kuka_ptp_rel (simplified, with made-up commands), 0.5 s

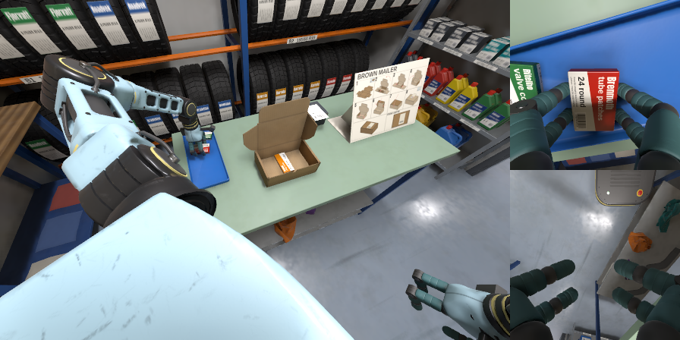R joints 41 67 -47 136 75 -99 -29, 340 -228 1029, 1 1 -100, -1 100 1, 39, tips 19 -28 112, 19 27 112, -19 27 112, -19 -28 112. L joints 18 99 -61 83 107 -49 32, 294 614 898, 0 0 -100, -62 -78 0, 50, tips 18 31 130, 19 -35 131, -19 -34 131, -19 32 131. Torso joints 800. Base. Head 46 55. Camera 102 52 1489, 40 41 -82, 72 -70 0

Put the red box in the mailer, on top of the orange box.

R: PTP_REL {A1 -0.18, A2 0.42, A3 0.12, A4 0.19, A5 0.09, A6 0.31, A7 -0.11}
L: PTP_REL {A1 2.66, A2 9.78, A3 1.94, A4 7.58, A5 3.60, A6 -4.92, A7 0.14}
L: GRIP(33.6)
L: SET_thumb({thumb_x 0.0, thumb_y -6.4, thumb_z -2.5})
L: SET_index({index_x 0.0, index_y 9.8, index_z -5.1})
L: SET_middle({middle_x 0.0, middle_y 9.7, middle_z -5.1})
L: SET_ring({ring_x 0.0, ring_y -9.6, ring_z -5.0})
